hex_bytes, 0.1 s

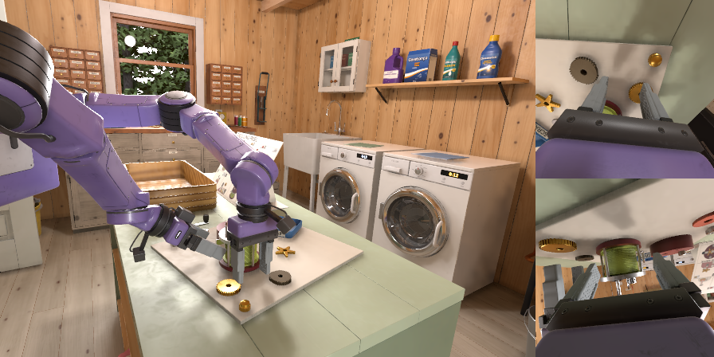R -125 324 667, 70 56 44, -53 0 85, 94. L -21 340 578, 0 100 0, -81 0 -58, 56. Base. Camera 394, 1 23 97, 100 -4 0

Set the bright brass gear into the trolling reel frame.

8058157508008008000018018007FC800800800663800800800
